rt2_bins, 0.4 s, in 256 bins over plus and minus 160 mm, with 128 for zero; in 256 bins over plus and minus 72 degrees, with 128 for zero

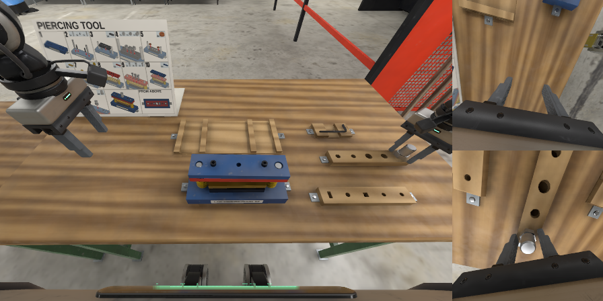R 410 -518 894, 0 0 -100, 86 50 0, 40. L 358 290 1013, 0 0 -100, -100 0 0, 62. Base. Head 0 52. Camera 115 0 1284, 62 0 -79, 0 -100 0

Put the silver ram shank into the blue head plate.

0 128 128 128 128 128 128 254 128 128 128 128 128 128 111 128 128 128 128 128
